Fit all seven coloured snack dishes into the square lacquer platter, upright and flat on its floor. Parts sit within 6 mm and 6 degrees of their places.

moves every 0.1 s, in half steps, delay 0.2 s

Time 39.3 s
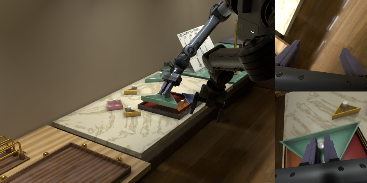C521 R525670670446561442427500568017e613572727 L558646549483593534593526475094e574562453

hold
R499500502
R500504500500498500500
R500508500
R500510500
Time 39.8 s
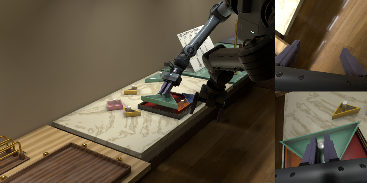C521 R525670670446561442426500568017e613573727 L558646549483593534593526475094e574562453

R500510500
R500510500
R500510500
R500510500
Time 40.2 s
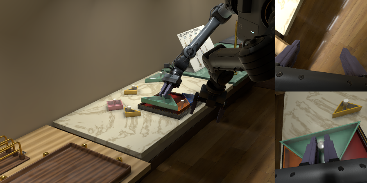C521 R525673670446561442426500568017e614575726 L558646549483593534593526475094e574562453

R499510502
R499510502
R500510500
R501510498
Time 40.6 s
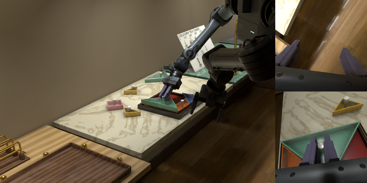C521 R525675670446561442426500568017e614578725 L558646549483593534593526475094e574562453

R501510498
R499510497
R499508497
R500508500
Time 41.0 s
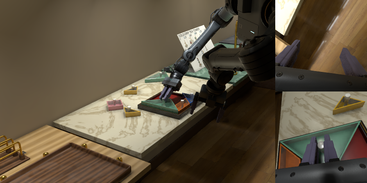C521 R525678669446561442426500568017e614580724 L558646549483593534593526475094e574562453

hold
hold
R500500500500500500527
hold
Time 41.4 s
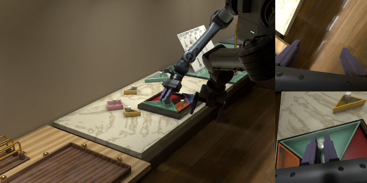C521 R525679669446561442426500568017e614581724 L558646549483593534593526475094e574562453

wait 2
R500498500
hold
R500500500
hold
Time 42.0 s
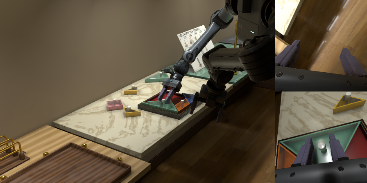C521 R525678669446561442426500568044e614581724 L558646549483593534593526475094e574562453

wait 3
R500480500
R496460499
R476448496500496500500
R454448489500492500500
